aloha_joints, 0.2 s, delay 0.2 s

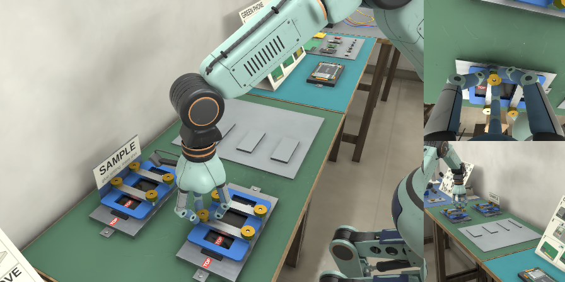R joints -44 33 84 -10 56 160, 395 387 51, 0 0 -100, -36 -93 0, 20, tips 0 -18 146, 17 5 145, -14 12 145. Torso joints 146. Base. Camera 137 805 554, 40 -73 -56, -88 -47 -2
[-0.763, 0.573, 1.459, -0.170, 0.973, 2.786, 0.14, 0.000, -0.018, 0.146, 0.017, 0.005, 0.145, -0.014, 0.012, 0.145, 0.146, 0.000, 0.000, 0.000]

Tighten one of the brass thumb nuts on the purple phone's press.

[-0.763, 0.571, 1.458, -0.171, 0.976, 2.789, 0.16, 0.000, -0.021, 0.146, 0.019, 0.006, 0.145, -0.016, 0.013, 0.145, 0.146, 0.000, 0.000, 0.000]
